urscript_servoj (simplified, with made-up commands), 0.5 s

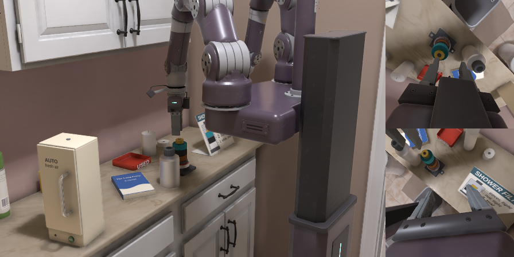R joints 31 2 63 98 71 35 30, 372 -233 208, 32 44 -84, 80 -60 0, 77. L joints -31 34 33 87 -1 27 -116, 401 -15 165, -1 1 -100, -54 84 2, 50. Torso joints 891. Base. Camera -566 1116 614, 60 -75 -29, -79 -62 -1
right: servoj([0.5327, 0.0401, 1.1040, 1.7059, 1.2395, 0.6100, 0.5242])
right: rq_move(47)
left: servoj([-0.5420, 0.5883, 0.5737, 1.5179, -0.0129, 0.4751, -2.0196])
left: rq_move(119)
set_torso([0.891])
set_base([0.000, 0.000, 0.0000])

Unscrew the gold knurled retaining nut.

left: servoj([-0.5786, 0.6922, 0.5456, 1.4135, -0.0057, 0.4943, -2.6841])
set_base([0.000, 0.000, 0.0001])
